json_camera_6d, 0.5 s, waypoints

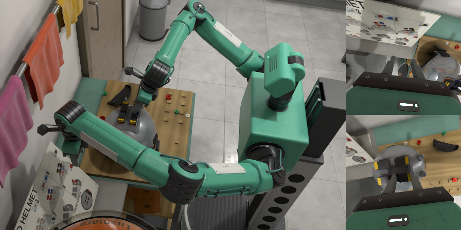R -144 -35 1429, -45 56 70, 11 -75 66, 39. L -314 137 1217, -9 65 76, 11 -75 65, 45. Base. Camera 1350, 10 -65 -75
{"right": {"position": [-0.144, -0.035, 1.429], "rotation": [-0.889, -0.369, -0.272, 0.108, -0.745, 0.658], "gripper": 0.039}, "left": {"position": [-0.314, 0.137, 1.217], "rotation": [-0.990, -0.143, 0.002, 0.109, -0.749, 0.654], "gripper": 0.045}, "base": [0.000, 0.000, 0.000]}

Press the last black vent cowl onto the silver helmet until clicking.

{"right": {"position": [-0.145, -0.026, 1.439], "rotation": [-0.888, -0.369, -0.273, 0.108, -0.746, 0.657], "gripper": 0.029}, "left": {"position": [-0.314, 0.137, 1.216], "rotation": [-0.990, -0.143, 0.002, 0.109, -0.748, 0.655], "gripper": 0.045}, "base": [0.000, 0.000, 0.000]}
